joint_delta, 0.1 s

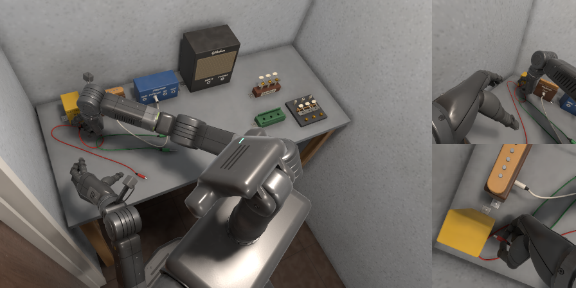R joints 58 4 -38 52 31 -86 154, 658 -77 853, 54 52 -66, -33 -59 -74, 0, tips 18 36 106, 19 55 108, 7 45 62, -10 43 56, -22 42 51. L joints 5 6 -33 134 -15 -68 73, 424 15 976, 48 -63 -60, -87 -44 -23, 96, tips 15 12 123, 21 -106 124, 4 -106 125, -13 -107 122, -28 -104 102. Torso joints 310. Base. Camera 13 231 1854, 20 -50 -85, -79 -59 16

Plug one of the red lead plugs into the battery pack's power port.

R500500500501500500500500t501507496i501493496m500500500r500500499l501499500 B500500500
